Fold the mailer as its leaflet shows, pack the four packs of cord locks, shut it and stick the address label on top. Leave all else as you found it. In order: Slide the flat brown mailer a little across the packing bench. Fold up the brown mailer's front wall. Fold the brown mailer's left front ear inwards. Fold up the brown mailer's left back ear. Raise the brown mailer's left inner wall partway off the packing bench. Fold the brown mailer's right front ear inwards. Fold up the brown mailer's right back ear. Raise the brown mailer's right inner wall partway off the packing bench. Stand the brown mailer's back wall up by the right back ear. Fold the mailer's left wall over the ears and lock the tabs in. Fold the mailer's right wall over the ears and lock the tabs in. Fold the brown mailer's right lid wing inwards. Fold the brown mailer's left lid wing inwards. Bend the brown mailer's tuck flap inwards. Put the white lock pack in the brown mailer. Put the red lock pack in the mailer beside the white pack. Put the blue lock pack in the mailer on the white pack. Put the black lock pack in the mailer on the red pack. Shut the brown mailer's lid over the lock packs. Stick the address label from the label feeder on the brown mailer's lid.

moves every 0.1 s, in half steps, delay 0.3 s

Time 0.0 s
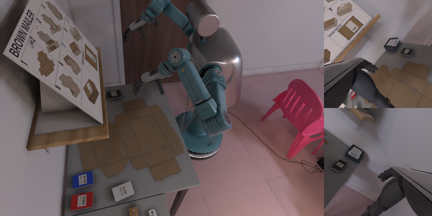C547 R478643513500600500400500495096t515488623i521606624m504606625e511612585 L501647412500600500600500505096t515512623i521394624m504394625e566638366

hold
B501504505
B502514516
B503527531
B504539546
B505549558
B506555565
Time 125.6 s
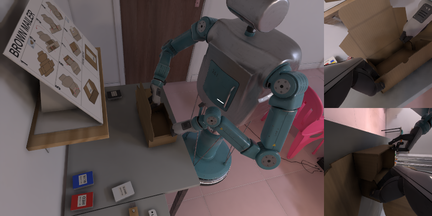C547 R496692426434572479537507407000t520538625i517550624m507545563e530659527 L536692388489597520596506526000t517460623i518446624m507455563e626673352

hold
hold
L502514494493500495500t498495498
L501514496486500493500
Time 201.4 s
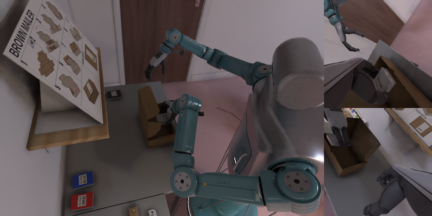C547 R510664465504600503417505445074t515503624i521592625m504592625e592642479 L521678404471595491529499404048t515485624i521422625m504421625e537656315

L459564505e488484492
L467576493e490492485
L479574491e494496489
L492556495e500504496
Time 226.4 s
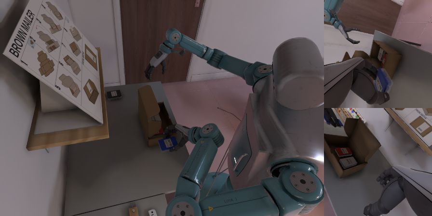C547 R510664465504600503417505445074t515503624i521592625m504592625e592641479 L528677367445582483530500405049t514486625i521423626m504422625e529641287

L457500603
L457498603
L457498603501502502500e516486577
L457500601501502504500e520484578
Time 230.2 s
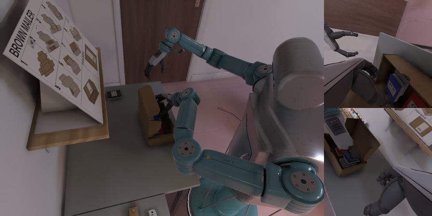C547 R509664467504600503418505443074t515503624i521592625m504592625e590641479 L514680415442580483529500404062t515492625i521415626m504415625e535639329

L538502396e483506419
L538502396500500496500t500502500i500498500m500497500e488508417
L539502394e493508417
L529500395500496494500e497506416
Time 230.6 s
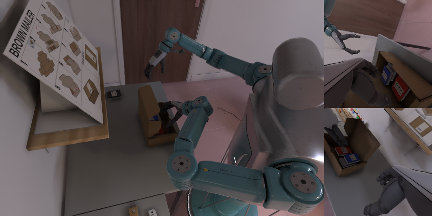C547 R509664467504600503418505443074t515503624i521592625m504592625e590641479 L523677397443580483530500405065t515493625i521413626m504413625e530640315

L512496400503492490500e502500408
L488488404507484485500t500501500i500498500
L459482406509476479500t501497500i500501500m500502500
L441478411512472474500t500499500i500500499
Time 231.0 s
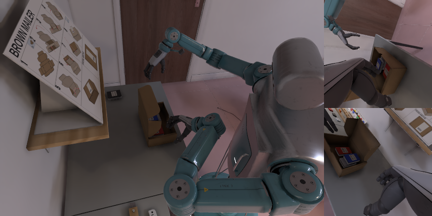C547 R509664467504600503418505443074t515503624i521592625m504592625e590641479 L531677375445582484530501405069t515495625i521411626m504411625e528641297

L433476412515472471500t500497500i500503500m500505500
L431476412516472473500t500497500i500504500m500505500e544468390
L431476411516472473500i500505500m500505500
L431474412514472474500t500497500i500504500m500505500
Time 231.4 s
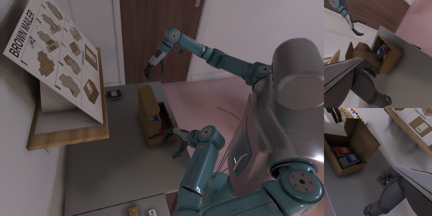C547 R509664467504600503418505443074t515503624i521592625m504592625e590641479 L525674356460590483544502410067t515494625i521411626m504412625e532639273

L431476412514470474500t500497500i500505500m500504500
L431476411516470473500t500497500i500505500m500505500
L432476410516470473500t500497500i500505500
L448480430511478479500t500496500i500504500
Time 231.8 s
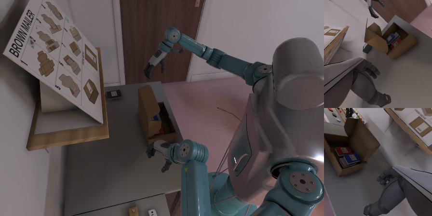C547 R509664467504600503418505443074t515503624i521592625m504592625e590641479 L511669337483598487562501421059t515491625i521416625m504418626e542633252

L475490467t500496500
L493498494501498497500t500500499i500501500
Lt500496499i500503499m500502499
L500502500t500498500i501500500m500500499
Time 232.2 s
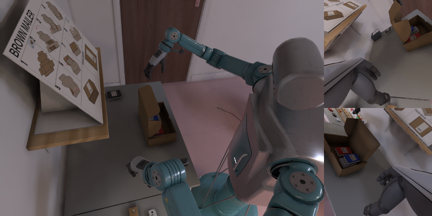C547 R509664467504600503418505443074t515503624i521592625m504592625e590641479 L498664320503600497576496435050t515487625i521422626m504423625e549629243

Lt500497500i500502500m500501500
Lt500499500i500499500m500499500
R499498503 L502502499
Lm500499500
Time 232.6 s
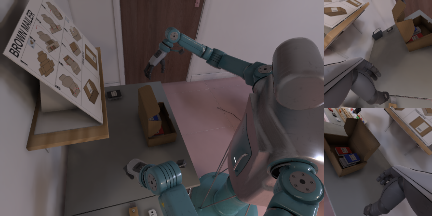C547 R509664467504600503418505443074t515503624i521592625m504592625e590641479 L498664319504600497576495436044t515484624i521425625m504424625e549629243

R500500500 L500502500t500501500
hold
hold
B500499501
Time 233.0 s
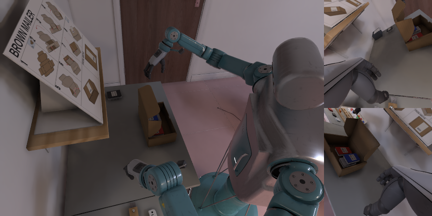C547 R509664467504600503418505443074t515503624i521592625m504592625e590641479 L498664319504600497576495436044t515483624i521424625m504423625e550629242

B500495504
B499488510
B498479517
B498470524
B498463531
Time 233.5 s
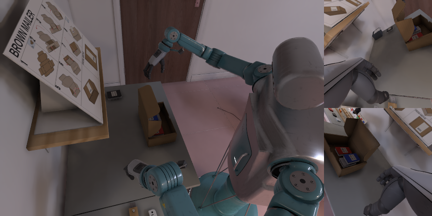C547 R508664467504600503418505443074t515503624i521592625m504592625e590641479 L498664319504600497577495436045t515483624i521424625m504423625e550629243

B498456537
B498450543
B498444547
B497439551
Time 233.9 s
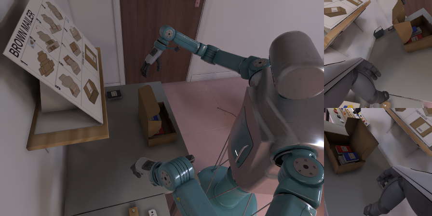C547 R502664470504600504423505436074t515503624i521592625m504592625e584641488 L505664321504600498582495443045t515483624i521424625m504423625e562629249

B497436554
B498434556
B498433557
B498432557
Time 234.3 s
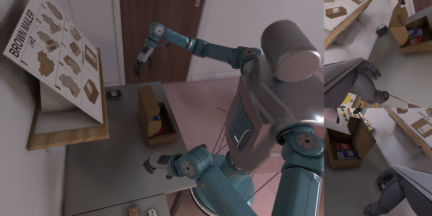C547 R492664474504600504434505425074t515503624i521592625m504592625e570641503 L517664327505600498590495456045t515483624i521424625m504423625e583629263

B498433556
B498435555
B498438552
B498442549
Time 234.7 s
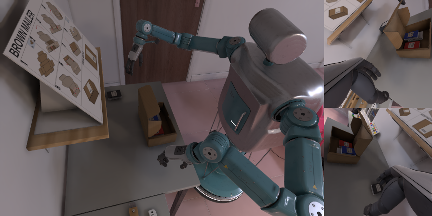C547 R479664476503600505448505415074t515503624i521592625m504592625e551641518 L529664336505600499596495473045t515483624i521424625m504423625e605629285

B498447545
B497453540
B497460534
B498467528
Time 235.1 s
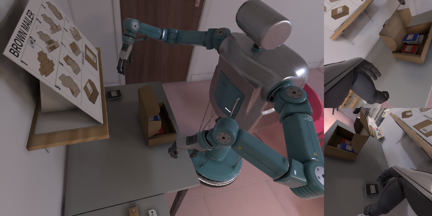C547 R466664476502600505462505407074t515503624i521592625m504592625e530641529 L539664346505600500599495488045t515483624i521424625m504423625e622629308

B499475521
B499483514
B499492507
hold
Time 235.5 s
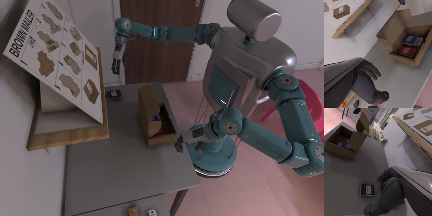C547 R459664475501600505472505404074t515503624i521592625m504592625e516641535 L544664353505600500600495498045t515483624i521424625m504423625e632629325

hold
hold
hold
hold
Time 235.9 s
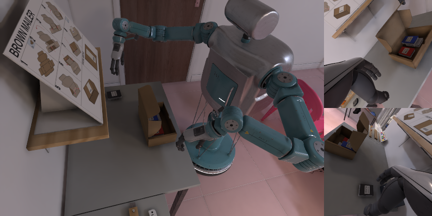C547 R458664474501600505474505404074t515503624i521592625m504592625e512641536 L545664354505600500600495500045t515483624i521424625m504423625e634629329

hold
R492532482498480512500t500499500
R484562467496458524500
R481572459494450528500
R481564459494450528500
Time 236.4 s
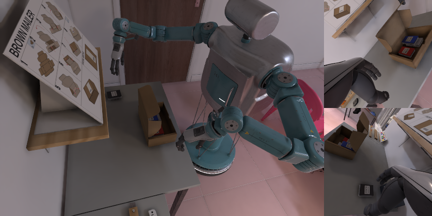C547 R458664474501600505474505404074t515503624i521592625m504592625e512641536 L545664354505600500600495500045t515483624i521424625m504423625e634629329

R483556460494450528500
R483550464494454528500
R486554474497466520500
R492556487499482510500
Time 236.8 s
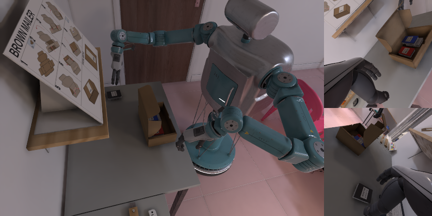C547 R453677466482598499506500400075t515502624i521592625m504592625e512647531 L545664354505600500600495500045t515483624i521424625m504423625e633629329

R498538495501492504500
R500514500
R500500500499500502500
R500500500
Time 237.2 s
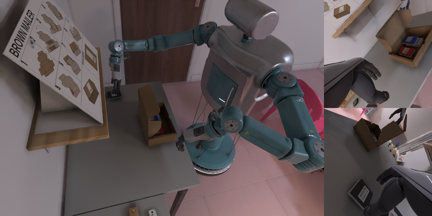C547 R450688460470595490531500405075t515502624i521592625m504592625e513651524 L545664354505600500600495500045t515483624i521424625m504423625e633629329

hold
R498504499
R498524499
R499546497t500502500i500498500m500498500
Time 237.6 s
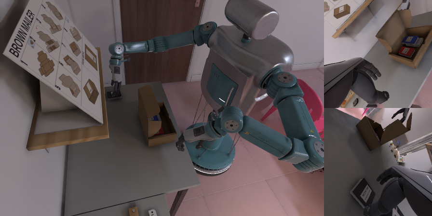C547 R450690460469595489532500405075t515502624i521592625m504592625e513652524 L545664354505600500600495500045t515483624i521424625m504423625e633629329

R500550500t501505500i500497500m500499500
R500536500t500502500i500498500m500498500
R500518500
Rt500499500
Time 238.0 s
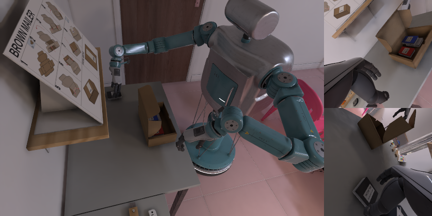C547 R450695460469595489532500405075t515502624i521591625m504591625e513653523 L545664354505600500600495500045t515483624i521424625m504423625e634629329

hold
R500500500t500503500i500497500m500497500
Rt500505500i500494500m500495500
Rt500505500m500495500
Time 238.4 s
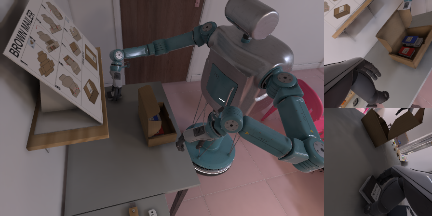C547 R450700460469595489532500405071t515504624i521589625m504590625e514655522 L545664354505600500600495500045t515483624i521424625m504423625e634629329

Rt500501500i500499500m500499500
Rt500505500i500497500m500498500
Rt500502500i500499500
Rt500503500i500498500
Rt499500500i499500500m500499500
